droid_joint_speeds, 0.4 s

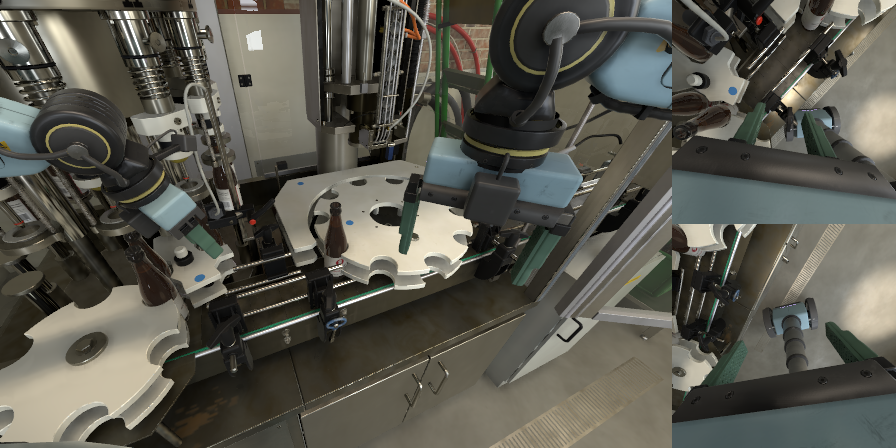R joints 109 17 -86 104 -70 94 -92, 356 -9 1281, 0 0 -100, 0 -100 0, 110. L joints 26 105 -22 137 -84 66 -153, 321 362 1201, 30 -11 -95, -25 -97 3, 52. Torso joints 451. Camera 100 34 1496, 73 31 -61, 39 -92 0

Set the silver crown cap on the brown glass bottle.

[0.00, 0.01, 0.00, 0.01, 0.00, 0.00, 0.00, 0.00, 0.17, -1.09, 0.30, -0.12, -0.56, 0.77, -0.02, 0.53, 0.001]
